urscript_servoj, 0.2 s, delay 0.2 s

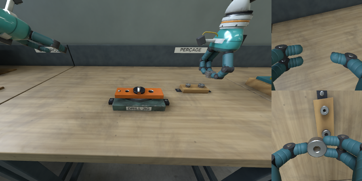R joints 76 61 -65 87 -93 88 -134, 515 -275 930, 0 1 -100, 100 -10 0, 22, tips 0 -21 129, 12 18 130, -12 18 130. L joints 47 81 -41 120 -134 46 -47, 552 284 1016, 79 -21 -58, -32 -94 -9, 45, tips 0 32 129, 12 -31 130, -12 -30 130. Torso joints 486. Base. Head 0 32. Camera 198 0 1064, 85 0 -53, 0 -100 0
servoj([1.3244, 1.0692, -1.1274, 1.5109, -1.6145, 1.5309, -2.3337]) # right
rq_move(210) # right
set_thumb([0.000, -0.021, 0.129]) # right
set_index([0.012, 0.018, 0.130]) # right
set_middle([-0.012, 0.018, 0.130]) # right
servoj([0.8121, 1.4090, -0.7116, 2.0913, -2.3348, 0.8087, -0.8154]) # left
rq_move(164) # left
set_thumb([0.000, 0.032, 0.129]) # left
set_index([0.012, -0.031, 0.130]) # left
set_middle([-0.012, -0.030, 0.130]) # left
set_torso([0.486])
set_base([0.000, 0.000, 0.0000])
set_head([0.0009, 0.5584])

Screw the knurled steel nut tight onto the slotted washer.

servoj([1.4103, 0.8848, -1.1536, 1.6042, -1.6370, 1.5759, -2.4896]) # right
rq_move(241) # right
set_thumb([0.000, -0.005, 0.120]) # right
set_index([0.012, 0.003, 0.123]) # right
set_middle([-0.012, 0.003, 0.123]) # right
rq_move(163) # left
set_base([0.000, 0.000, 0.0002])
set_head([-0.0008, 0.5565])
